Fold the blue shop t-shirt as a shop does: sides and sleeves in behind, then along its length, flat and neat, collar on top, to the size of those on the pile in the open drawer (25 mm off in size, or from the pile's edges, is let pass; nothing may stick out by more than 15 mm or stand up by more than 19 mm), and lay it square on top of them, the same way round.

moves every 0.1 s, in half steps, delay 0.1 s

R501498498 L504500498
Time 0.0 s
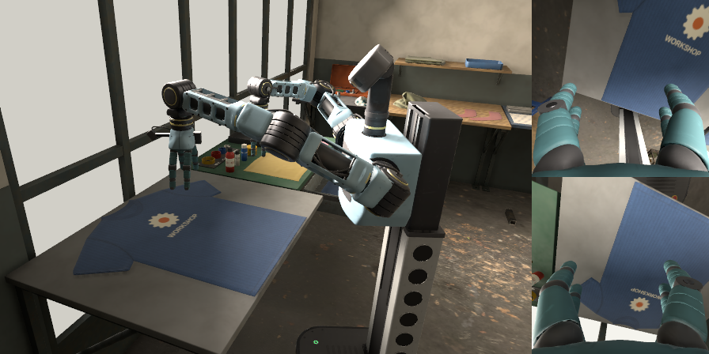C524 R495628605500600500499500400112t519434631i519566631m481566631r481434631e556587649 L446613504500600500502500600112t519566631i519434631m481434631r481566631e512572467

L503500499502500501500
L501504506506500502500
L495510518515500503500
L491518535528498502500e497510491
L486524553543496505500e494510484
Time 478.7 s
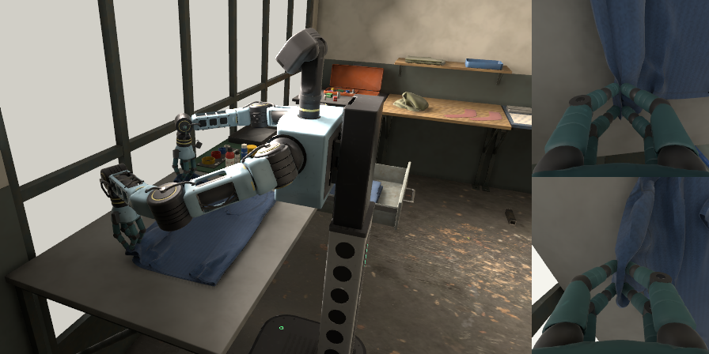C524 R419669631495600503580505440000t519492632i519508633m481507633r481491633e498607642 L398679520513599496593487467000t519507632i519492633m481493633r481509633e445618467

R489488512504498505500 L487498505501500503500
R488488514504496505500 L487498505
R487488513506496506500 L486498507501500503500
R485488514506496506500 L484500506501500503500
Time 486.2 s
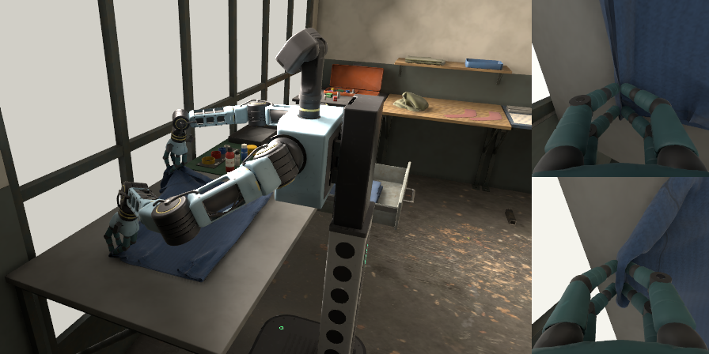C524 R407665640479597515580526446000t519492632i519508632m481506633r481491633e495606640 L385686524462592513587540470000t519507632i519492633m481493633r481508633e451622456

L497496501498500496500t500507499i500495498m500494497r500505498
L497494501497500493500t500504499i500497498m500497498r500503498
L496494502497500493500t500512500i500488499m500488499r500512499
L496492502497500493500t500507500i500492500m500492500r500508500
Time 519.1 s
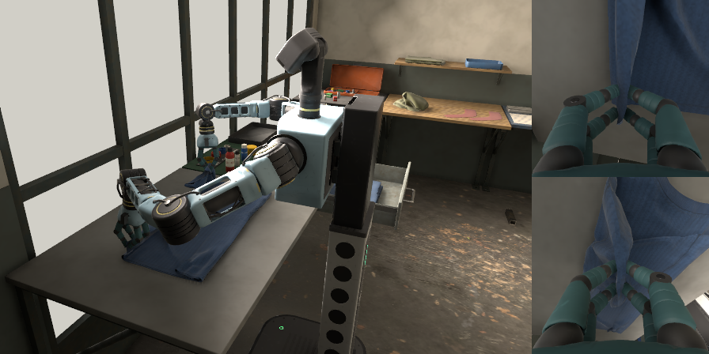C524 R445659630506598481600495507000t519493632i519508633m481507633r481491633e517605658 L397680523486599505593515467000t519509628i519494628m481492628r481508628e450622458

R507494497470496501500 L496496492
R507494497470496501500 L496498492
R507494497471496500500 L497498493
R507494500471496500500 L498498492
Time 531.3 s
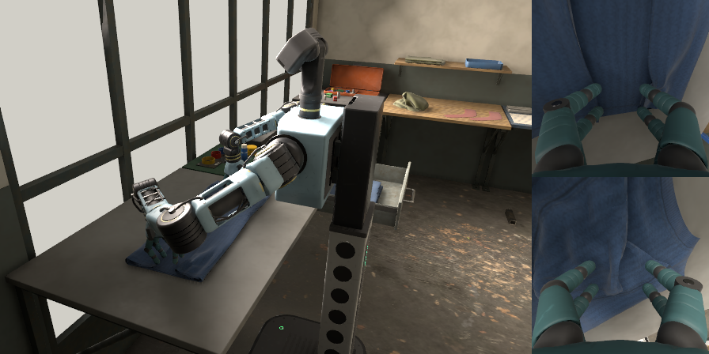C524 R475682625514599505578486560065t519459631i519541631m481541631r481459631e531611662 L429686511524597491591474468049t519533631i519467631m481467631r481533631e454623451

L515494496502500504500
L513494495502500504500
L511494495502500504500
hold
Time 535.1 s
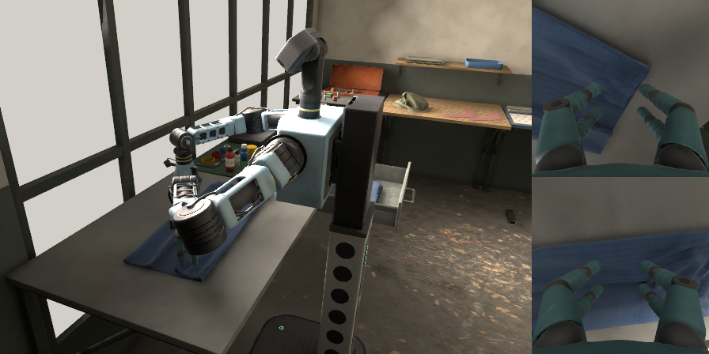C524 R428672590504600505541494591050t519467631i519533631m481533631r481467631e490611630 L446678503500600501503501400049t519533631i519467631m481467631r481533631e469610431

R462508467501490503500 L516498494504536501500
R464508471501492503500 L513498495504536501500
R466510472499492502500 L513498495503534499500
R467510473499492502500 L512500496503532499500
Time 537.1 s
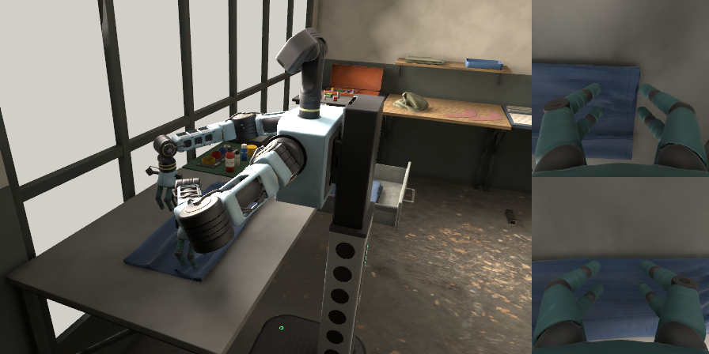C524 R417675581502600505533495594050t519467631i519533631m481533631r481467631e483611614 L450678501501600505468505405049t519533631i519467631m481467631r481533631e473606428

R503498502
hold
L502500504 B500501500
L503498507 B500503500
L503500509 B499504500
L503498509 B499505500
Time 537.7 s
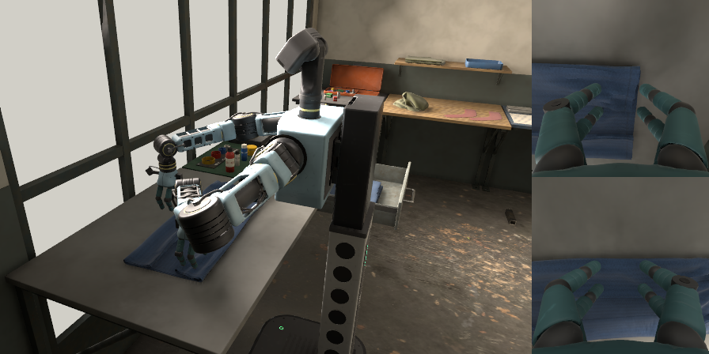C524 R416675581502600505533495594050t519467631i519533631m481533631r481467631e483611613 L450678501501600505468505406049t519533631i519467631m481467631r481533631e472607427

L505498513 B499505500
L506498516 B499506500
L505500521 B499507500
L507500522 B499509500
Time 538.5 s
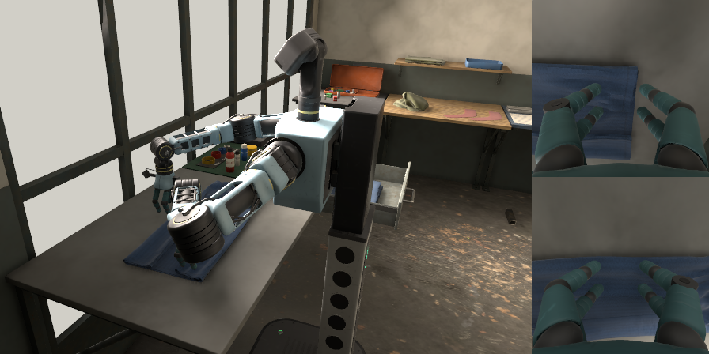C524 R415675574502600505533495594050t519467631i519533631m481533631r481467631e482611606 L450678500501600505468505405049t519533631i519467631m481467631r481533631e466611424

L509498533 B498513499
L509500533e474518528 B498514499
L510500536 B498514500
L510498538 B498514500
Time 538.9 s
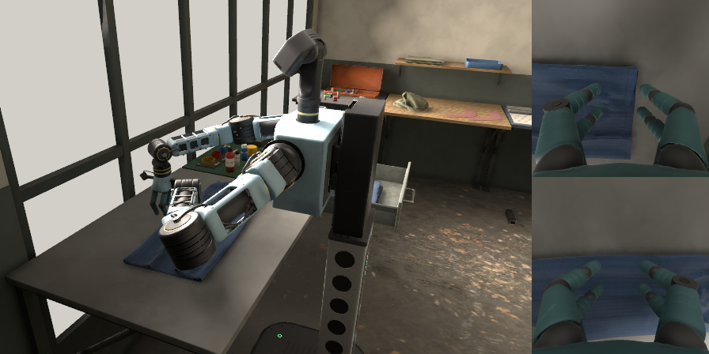C524 R414675569502600505533495594050t519467631i519533631m481533631r481467631e481611600 L450678500501600505468505406049t519533631i519467631m481467631r481533631e461615422

L511498541 B498515500
L511498541 B498515500
L511500541 B498516500
L511500544 B498516500
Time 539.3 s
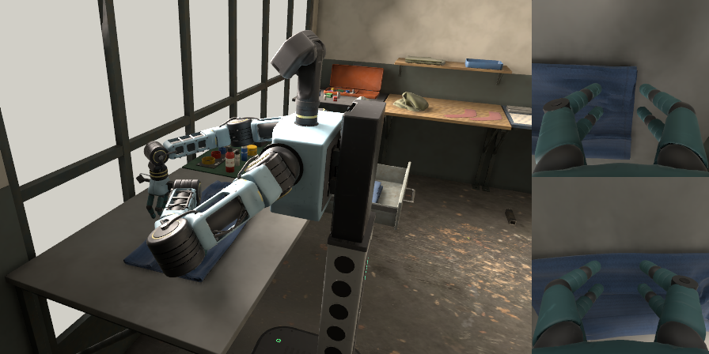C524 R413675563502600505533495594050t519467631i519533631m481533631r481467631e479611594 L449678500501600505468505406049t519533631i519467631m481467631r481533631e456618421

L511498544 B498517500
L512498547 B497517500
L512498547 B497517500
L512498547 B497517500
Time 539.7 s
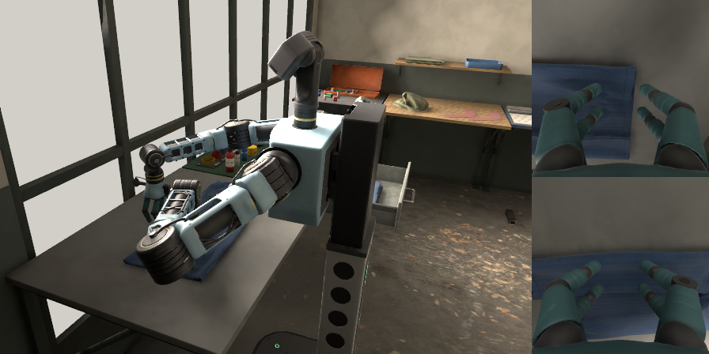C524 R411675555502600505533495594050t519467631i519533631m481533631r481467631e478611587 L449678500502600505468505406049t519533631i519467631m481467631r481533631e450622421

L512498547 B498517500
L511498548 B498517499
L512500547 B498517499
L512500547 B497517500
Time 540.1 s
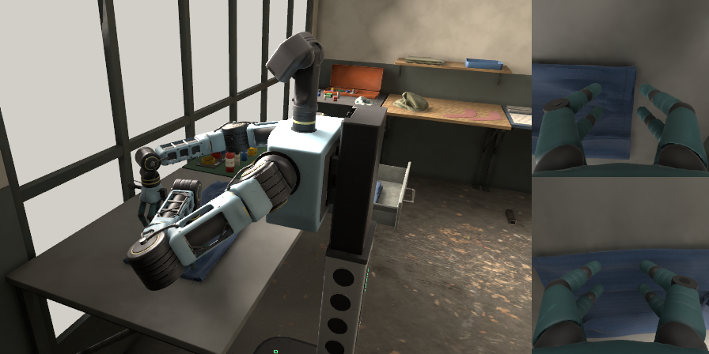C524 R409675548502600505533495594050t519467631i519533631m481533631r481467631e476611580 L449678500502600505468505406049t519533631i519467631m481467631r481533631e445625421

L513498545 B497517500
L513498545 B498517500
L513498545 B498517500
L510500546 B498516500
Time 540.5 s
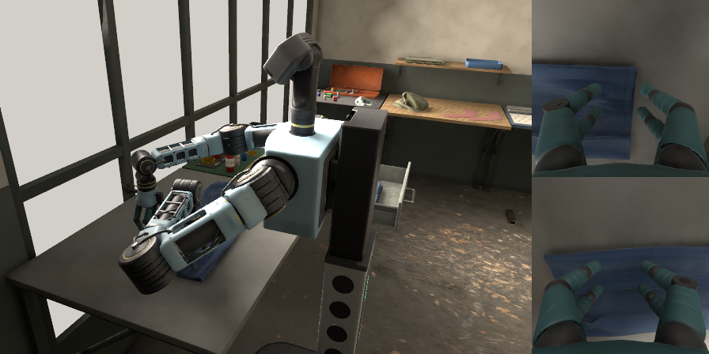C524 R408675541502600505533495594050t519467631i519533631m481533631r481467631e475611572 L449677500502600505468505406049t519533631i519467631m481467631r481533631e442628421

L511498544 B498516500
L510498543 B498515500
L511498541 B497515500
L510500538 B498514500
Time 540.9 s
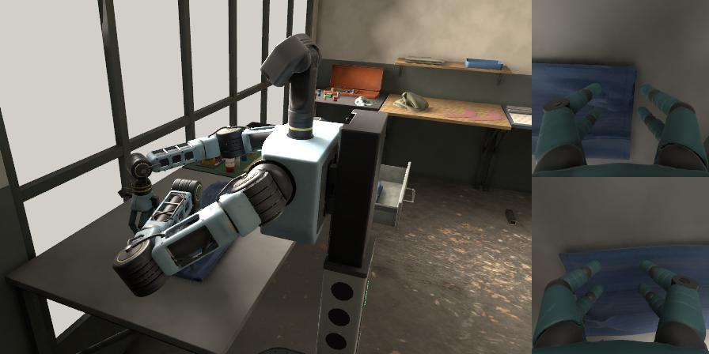C524 R406675535502600505533495594050t519467631i519533631m481533631r481467631e473611566 L449678500502600505468505406049t519533631i519467631m481467631r481533631e439630422

L511498537 B498514500
L510500536 B498513500
L508498534 B498512499
L509498533 B499512499
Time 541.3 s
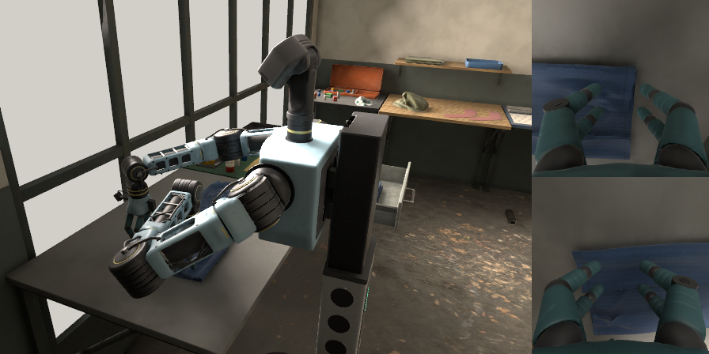C524 R405675529502600505533495594050t519467631i519533631m481533631r481467631e472611560 L449678500502600505468505406049t519533631i519467631m481467631r481533631e437631423

L509498530 B499511500
L508500527 B498510500
L508500524 B498509500
L508498524 B499508500
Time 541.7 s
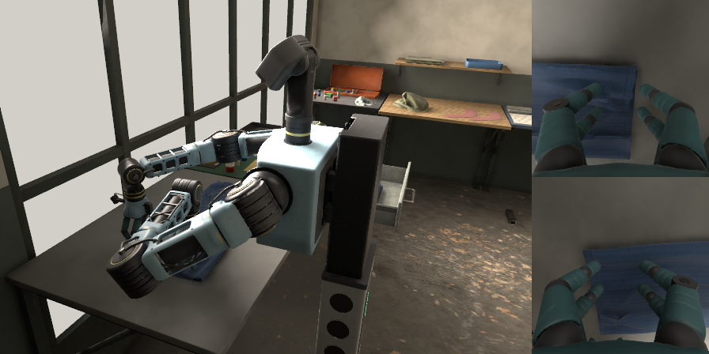C524 R404675524502600505533495594050t519467631i519533631m481533631r481467631e471611556 L449678500502600505467505406049t519533631i519467631m481467631r481533631e436632423

L505498521 B499507500
L504500519 B499506500
L506500516 B499506500
L505500513 B500505500
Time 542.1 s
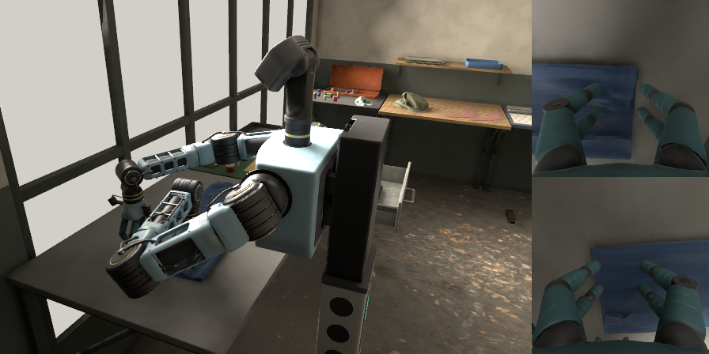C524 R404675522502600505533495594050t519467631i519533631m481533631r481467631e471611553 L449678500502600505467505406049t519533631i519467631m481467631r481533631e435632423

L505498511 B500503500
B500502500
L503498507
hold
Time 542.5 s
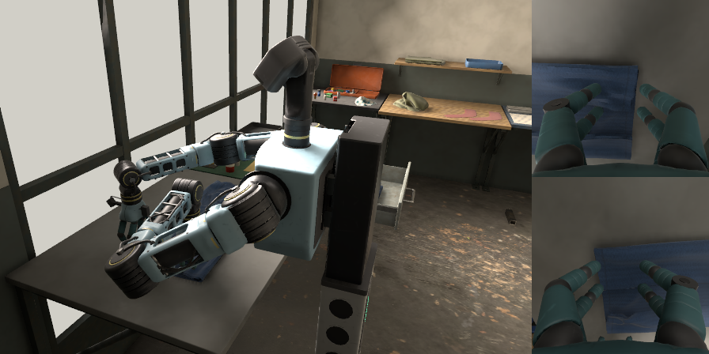C524 R403675520502600505533495594050t519467631i519533631m481533631r481467631e470611552 L449678501502600505467505406049t519533631i519467631m481467631r481533631e435632424

hold
hold
R508496510500502500500t500503500i500497500m500497500r500503500
R514494522499504502500t500505499i500492499m500492499r500508499
R520492531t500504500i500496500m500496500r500504500
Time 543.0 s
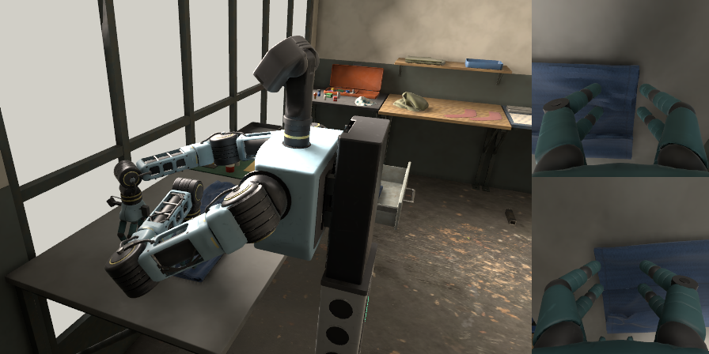C524 R404675521502600505534495594048t519468631i519532631m481532631r481468631e471611554 L449677501502600505467505406049t519533631i519467631m481467631r481533631e435632424

R526490537497506501500t500508499i500487498m500487498r500513498
R528490541497506501500t500518496i500474492m500474492r500526492
R529490543497506501500t500499501i500502501m500502501r500498501
R529490546497508501500
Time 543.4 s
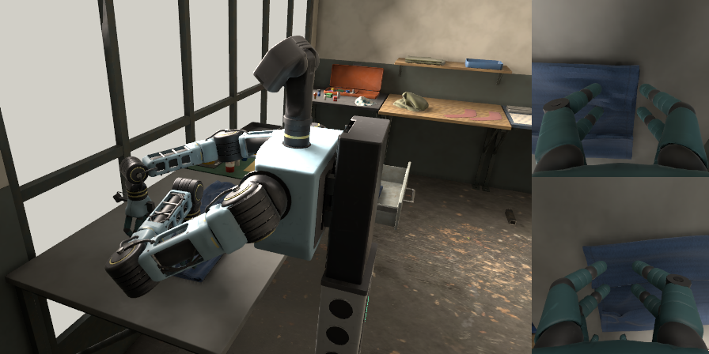C524 R407674527501600503537496593016t519482629i519514627m481514627r481486627e474611563 L449677501502600505467505406049t519533631i519467631m481467631r481533631e435632424

R532488548497508501500t500491502
R535488552497508501500
R535488555497508501500
R537490556497510501500m500501500
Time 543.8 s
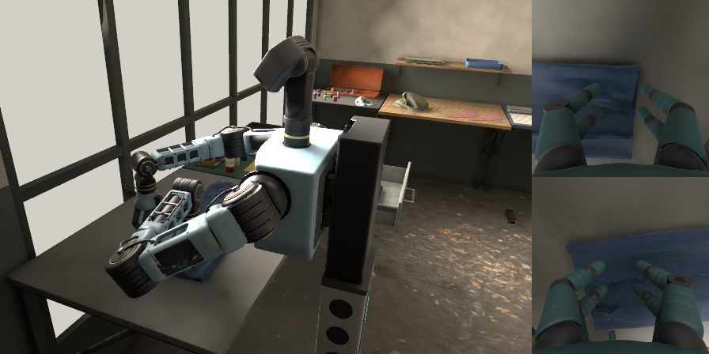C524 R412672534500600502540498591039t519472631i519527631m481527631r481473631e479611572 L449677501502600505467505406049t519533631i519467631m481467631r481533631e435632424

R539490560497510501500
R541492561497510501500
R541492564498510499500
R543494565498510499500
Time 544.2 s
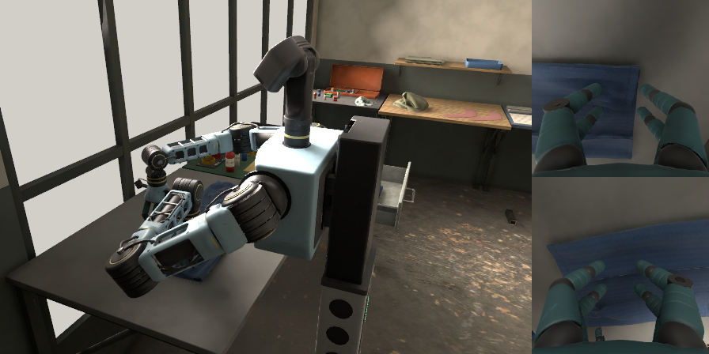C524 R418671544500600500545500589039t519472631i519528631m481528631r481472631e486610581 L449677501502600505467505406049t519533631i519467631m481467631r481533631e435632424

R546494567500512500500
R547496570500512500500
R548498571500512500500
R552500574501512498500
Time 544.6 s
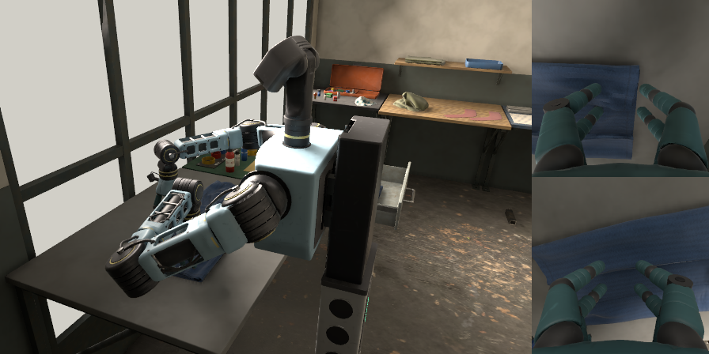C524 R425670555499600500551500586039t519472631i519528631m481528631r481472631e495610589 L449677501502600505467505406049t519533631i519467631m481467631r481533631e435632424

R552500576501514498500
R554500577501514498500
R556500579500514500500
R556500579500514500500
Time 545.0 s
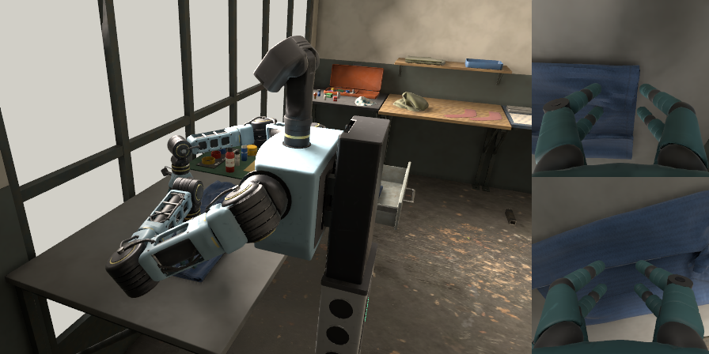C524 R433670567500600500557500582039t519472631i519528631m481528631r481472631e505609596 L449677501502600505467505406049t519533631i519467631m481467631r481533631e435632424

R557500580500514500500
R557500580501514498500
R557502580501514498500
R558502578501514498500
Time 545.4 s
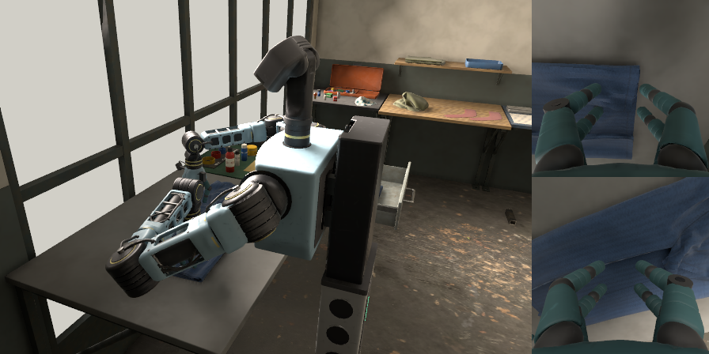C524 R441671580499600500563500578039t519472631i519528631m481528631r481472631e517608600 L450677501502600505467505406049t519533631i519467631m481467631r481533631e435632424

R558502578500514500500
R558502575500514500500
R556502574500514500500
R556502571501512498500
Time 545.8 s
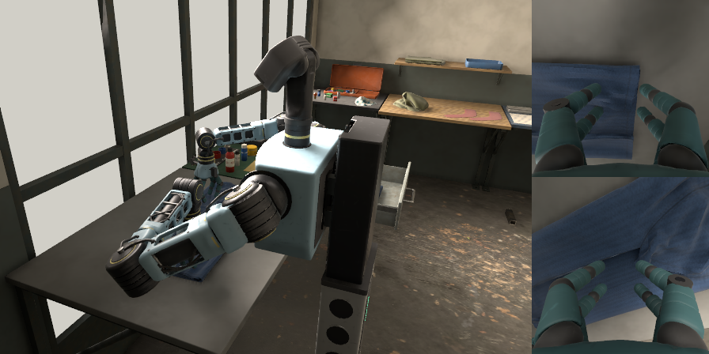C524 R450671592499600500569501573040t519472631i519528631m481528631r481472631e527606603 L450677501502600505467505406049t519533631i519467631m481467631r481533631e435632424

R552502569501512498500
R552502566501512498500
R550504562500514500500
R549504560500514500500
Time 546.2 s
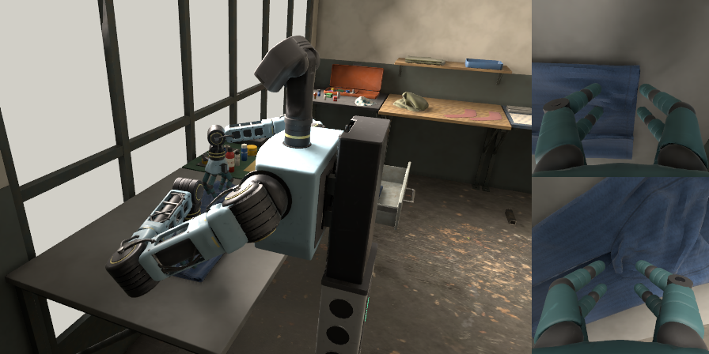C524 R459672603500600500573500568040t519472631i519528631m481528631r481472631e535605603 L450677501502600505467505406049t519533631i519467631m481467631r481533631e435632424

R546504557500512500500
R545506555501512498500
R543508554501512498500
R543514551503512499500
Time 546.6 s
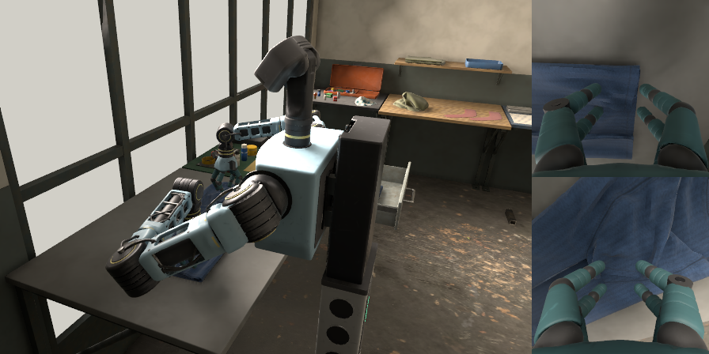C524 R466673613500600499578500563040t519472631i519528631m481528631r481472631e541604603 L450677501502600505467505406049t519533631i519467631m481467631r481533631e435632424

R542518548502512501500
R537522542502510501500
R531524533500510500500
R523528523
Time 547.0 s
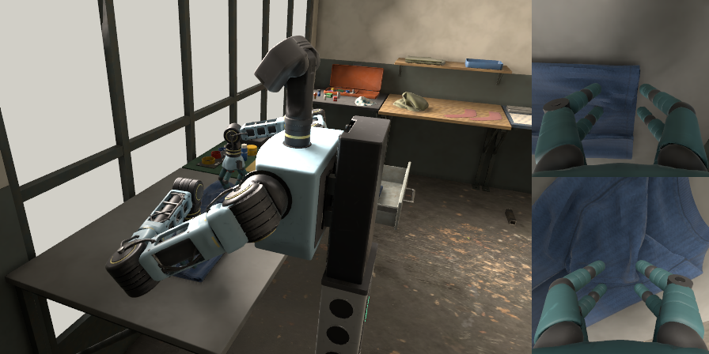C524 R472676620500600500582500558040t519472631i519528631m481528631r481472631e545603603 L450677501502600505467505406049t519533631i519467631m481467631r481533631e435632424

R515528513
R510532507
R506534502
R504534501
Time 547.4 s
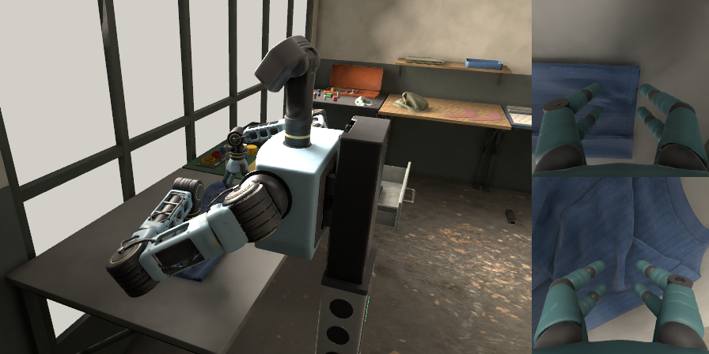C524 R474681623500600499583500556040t519472631i519528631m481528631r481472631e545604603 L450677501502600505467505406049t519533631i519467631m481467631r481533631e435632424

R503532499
R503524499
hold
hold
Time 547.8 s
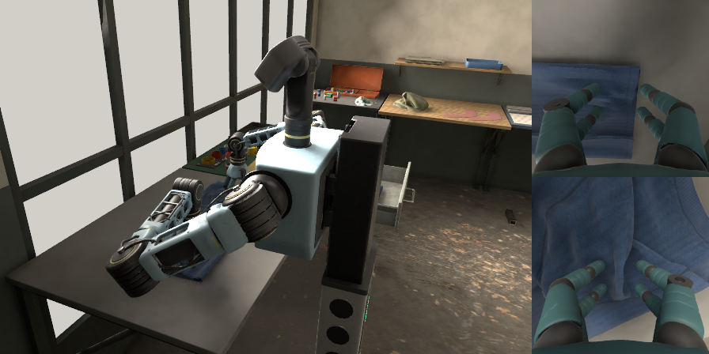C524 R475686623500600499583500556040t519472631i519528631m481528631r481472631e544605603 L450677501502600505467505406049t519533631i519467631m481467631r481533631e435632424

hold
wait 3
R499498494
R497498493
hold
